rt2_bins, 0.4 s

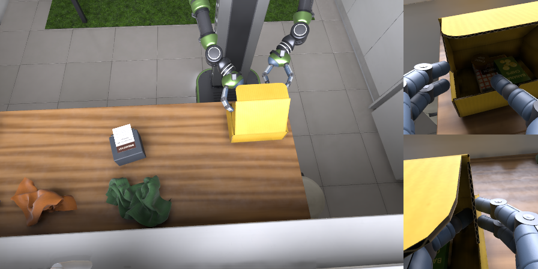R 479 -105 134, 94 1 -35, 1 -100 1, 0, tips 0 -4 143, 12 12 146, -12 14 145. L 395 82 157, 92 -16 -35, -23 -96 -18, 47, tips 0 32 145, 12 -32 146, -12 -32 146. Base. Camera 987 -281 1040, -40 3 -92, 6 100 1

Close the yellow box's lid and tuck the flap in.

0 128 128 128 128 128 128 255 128 129 128 128 128 128 128 128 128 118 102 175 186 135 50 160 128 128 128 128 128 128 128 128 128 128 128 128
